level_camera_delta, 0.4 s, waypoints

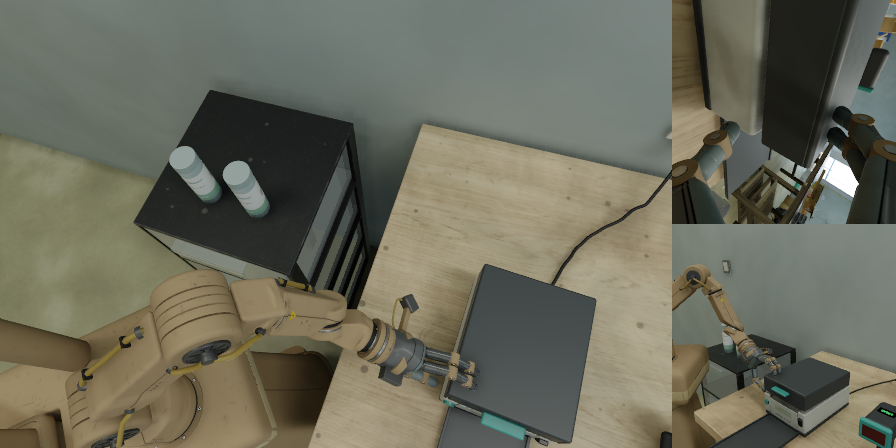R 85 722 58, 77 55 -33, 58 -82 -1, 71, tips 0 -43 122, 10 43 123, -10 41 123. Camera 1733, -11 91 40, 99 12 0

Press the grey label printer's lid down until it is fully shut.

R499515499500500500492t500499501i500498500m500500500
